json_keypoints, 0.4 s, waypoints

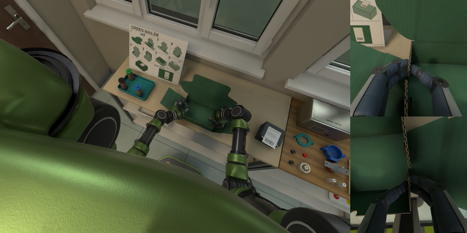R 471 -66 54, 2 0 -100, 1 -100 0, 0, tips 0 -6 144, 12 9 147, -12 8 145. L 523 172 52, 90 4 -44, 1 -100 -8, 0, tips 0 9 144, 12 -6 145, -12 -4 146. Base. Camera 81 24 910, 35 17 -92, 43 -90 0
{"right": {"points": [468.6, -66.1, 174.0, 471.4, -56.2, 54.0, 471.5, -76.2, 54.0], "thumb": [0.0, -5.6, 144.0], "index": [11.5, 9.0, 146.6], "middle": [-11.5, 7.7, 145.2]}, "left": {"points": [415.0, 166.5, 105.4, 522.7, 161.6, 51.7, 522.6, 181.5, 53.3], "thumb": [0.0, 8.9, 144.4], "index": [11.5, -5.9, 145.4], "middle": [-11.5, -4.5, 146.2]}, "base": [0.0, 0.0, 0.000]}

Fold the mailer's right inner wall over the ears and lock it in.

{"right": {"points": [468.9, -65.9, 171.0, 472.4, -56.0, 51.1, 472.5, -76.0, 51.1], "thumb": [0.0, -8.1, 144.2], "index": [11.5, 11.3, 146.7], "middle": [-11.5, 9.6, 145.4]}, "left": {"points": [411.5, 166.4, 94.3, 521.7, 161.3, 45.9, 521.5, 181.2, 47.6], "thumb": [0.0, -11.5, 133.4], "index": [11.5, 9.4, 137.9], "middle": [-11.5, 12.7, 137.2]}}
